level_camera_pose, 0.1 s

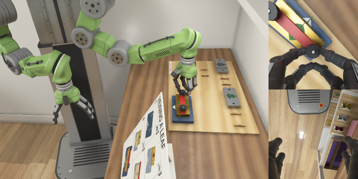R -293 663 711, 0 100 0, 99 0 12, 126, tips 18 -74 147, 18 74 147, -18 74 147, -18 -74 147. L 187 680 866, 0 100 0, -60 0 80, 22, tips 19 18 145, 18 -20 146, -18 -4 146, -18 5 146. Base. Camera 755, -4 61 79, 100 7 0
R427666428500600500599500512126t500500500i500500500m500500500r500500500 L547670467500600500440500580022t500500500i500500500m500500500r500500500 B500500500

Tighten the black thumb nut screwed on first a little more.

L547670466500600500451500587007t500469482i500544472m500543464r500457465
